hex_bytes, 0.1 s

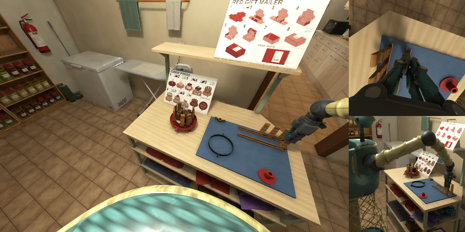R 682 589 417, 0 100 -1, -45 -1 -90, 10. Base. Camera 712, 0 69 72, 100 0 0

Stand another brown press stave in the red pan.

800800800800800800FEE800800800
